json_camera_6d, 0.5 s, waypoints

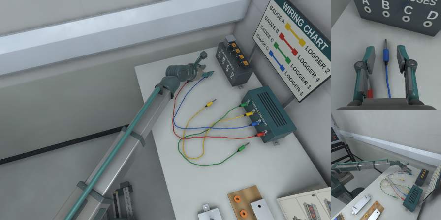R 204 -196 932, 69 -20 70, 60 70 -39, 40. Base. Camera 804, -4 -46 -89
{"arm": {"position": [0.204, -0.196, 0.932], "rotation": [0.409, -0.687, -0.601, 0.598, 0.699, -0.391], "gripper": 0.040}, "base": [0.000, 0.000, 0.000]}

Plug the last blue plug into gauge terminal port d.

{"arm": {"position": [0.215, -0.185, 0.969], "rotation": [0.409, -0.687, -0.601, 0.598, 0.699, -0.391], "gripper": 0.028}, "base": [-0.001, 0.000, 0.000]}
